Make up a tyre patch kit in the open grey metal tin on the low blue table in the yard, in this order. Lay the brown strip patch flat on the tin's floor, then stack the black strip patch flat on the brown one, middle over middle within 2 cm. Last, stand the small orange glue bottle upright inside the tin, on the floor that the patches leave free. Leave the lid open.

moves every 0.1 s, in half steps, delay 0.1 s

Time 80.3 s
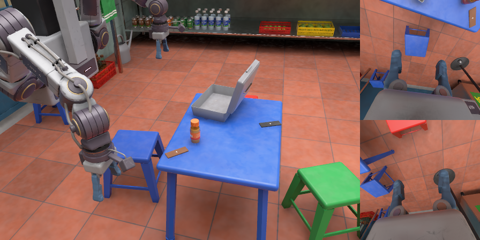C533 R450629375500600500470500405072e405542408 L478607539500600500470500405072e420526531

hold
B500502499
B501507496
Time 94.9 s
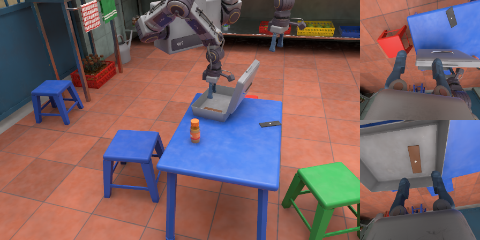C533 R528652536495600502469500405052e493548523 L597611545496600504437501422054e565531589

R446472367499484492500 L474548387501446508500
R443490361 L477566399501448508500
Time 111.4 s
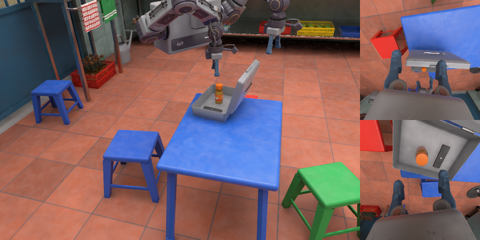C533 R535639563501600500504500400072e502551528 L593610543500600500436500423072e591535601

R496496502
hold
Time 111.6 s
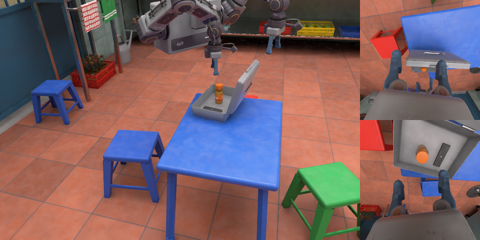C533 R535639563500600500504500400072e501550528 L593610543500600500436500423072e591535601

R500500500
hold
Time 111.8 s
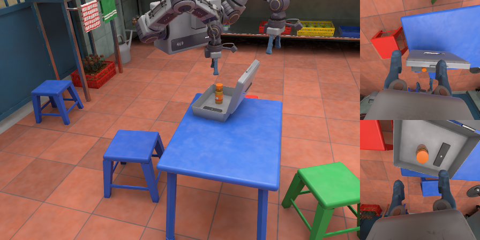C533 R535639563500600500504500400072e501550528 L593610543500600500436500423072e591535601

hold
hold
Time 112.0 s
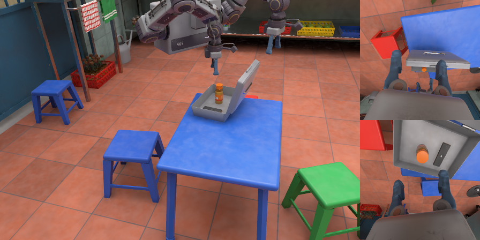C533 R535639563500600500504500400072e501550528 L593610543500600500436500423072e591535601

hold
hold
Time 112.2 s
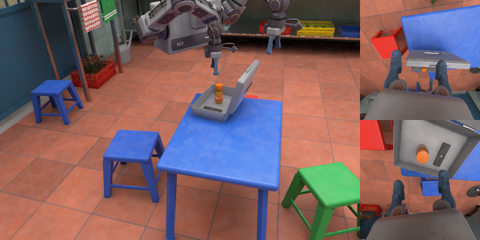C533 R535639563500600500504500400072e501550528 L593610543500600500436500423072e591535601

hold
hold
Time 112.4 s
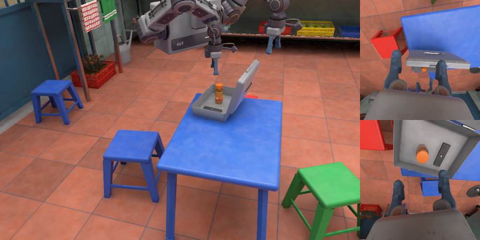C533 R535639563500600500504500400072e501550528 L593610543500600500436500423072e591535601

done
